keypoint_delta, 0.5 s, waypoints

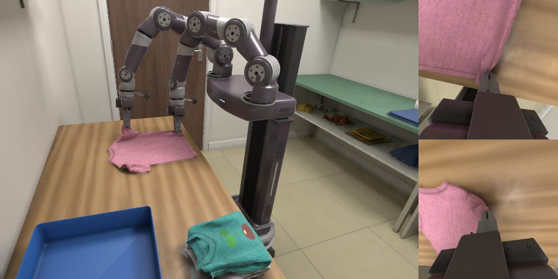R -355 479 1061, -5 99 -13, -37 11 92, 2. L -126 513 1097, 2 100 -9, -36 9 93, 3. Base. Camera 1326, 2 45 89, 100 -5 0

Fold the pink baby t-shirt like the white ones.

R522460423482506543479495552 L524489461466495543469505535
